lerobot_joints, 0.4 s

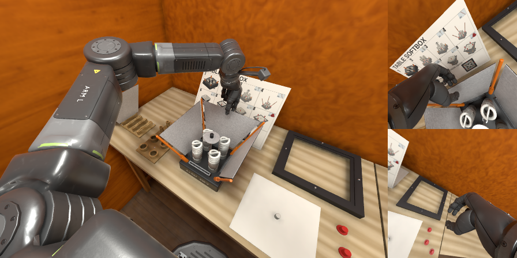R joints 104 61 -72 122 -106 101 -109, 426 -264 1141, 0 0 -100, 96 -27 0, 20, tips 15 29 124, 24 64 125, 6 64 125, -10 40 66, -21 40 59. L joints 108 34 -104 84 87 -72 49, 561 166 1020, -27 2 -96, -96 3 27, 21, tips 15 -29 124, 24 -65 126, 7 -65 125, -10 -40 65, -21 -39 59. Torso joints 302. Base. Head 30 43. Camera 80 41 1395, 60 37 -71, 50 -86 -2
{"right_j1.pos": 104.4, "right_j2.pos": 61.0, "right_j3.pos": -72.2, "right_j4.pos": 122.5, "right_j5.pos": -106.0, "right_j6.pos": 101.3, "right_j7.pos": -108.7, "right_grip.pos": 21, "right_thumb_x.pos": 15.1, "right_thumb_y.pos": 29.3, "right_thumb_z.pos": 124.4, "right_index_x.pos": 23.7, "right_index_y.pos": 64.1, "right_index_z.pos": 125.4, "right_middle_x.pos": 6.3, "right_middle_y.pos": 64.2, "right_middle_z.pos": 125.0, "right_ring_x.pos": -10.2, "right_ring_y.pos": 40.3, "right_ring_z.pos": 65.8, "right_little_x.pos": -21.3, "right_little_y.pos": 39.5, "right_little_z.pos": 59.0, "left_j1.pos": 107.5, "left_j2.pos": 34.1, "left_j3.pos": -104.2, "left_j4.pos": 83.9, "left_j5.pos": 86.7, "left_j6.pos": -71.9, "left_j7.pos": 48.6, "left_grip.pos": 22, "left_thumb_x.pos": 15.1, "left_thumb_y.pos": -28.7, "left_thumb_z.pos": 124.2, "left_index_x.pos": 24.2, "left_index_y.pos": -64.7, "left_index_z.pos": 125.7, "left_middle_x.pos": 6.5, "left_middle_y.pos": -65.1, "left_middle_z.pos": 125.3, "left_ring_x.pos": -10.2, "left_ring_y.pos": -40.1, "left_ring_z.pos": 65.4, "left_little_x.pos": -21.5, "left_little_y.pos": -39.0, "left_little_z.pos": 58.8, "t1.pos": 301.8, "forward.pos": 0.0, "left.pos": 0.0, "turn_left.pos": 0.0, "pan.pos": 30.3, "tilt.pos": 43.4}

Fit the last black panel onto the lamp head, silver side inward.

{"right_j1.pos": 104.6, "right_j2.pos": 60.9, "right_j3.pos": -72.1, "right_j4.pos": 122.5, "right_j5.pos": -105.8, "right_j6.pos": 101.5, "right_j7.pos": -108.7, "right_grip.pos": 21, "right_thumb_x.pos": 15.0, "right_thumb_y.pos": 29.4, "right_thumb_z.pos": 124.4, "right_index_x.pos": 23.7, "right_index_y.pos": 64.2, "right_index_z.pos": 125.4, "right_middle_x.pos": 6.4, "right_middle_y.pos": 64.2, "right_middle_z.pos": 125.0, "right_ring_x.pos": -10.3, "right_ring_y.pos": 40.2, "right_ring_z.pos": 65.6, "right_little_x.pos": -21.7, "right_little_y.pos": 39.6, "right_little_z.pos": 58.2, "left_j1.pos": 113.8, "left_j2.pos": 33.9, "left_j3.pos": -102.3, "left_j4.pos": 76.7, "left_j5.pos": 90.0, "left_j6.pos": -79.0, "left_j7.pos": 46.9, "left_grip.pos": 22, "left_thumb_x.pos": 15.1, "left_thumb_y.pos": -28.3, "left_thumb_z.pos": 124.2, "left_index_x.pos": 24.2, "left_index_y.pos": -64.8, "left_index_z.pos": 125.7, "left_middle_x.pos": 6.5, "left_middle_y.pos": -65.0, "left_middle_z.pos": 125.3, "left_ring_x.pos": -10.3, "left_ring_y.pos": -40.8, "left_ring_z.pos": 65.4, "left_little_x.pos": -20.6, "left_little_y.pos": -38.9, "left_little_z.pos": 60.0, "t1.pos": 300.5, "forward.pos": 0.0, "left.pos": 0.0, "turn_left.pos": 0.0, "pan.pos": 30.3, "tilt.pos": 43.4}
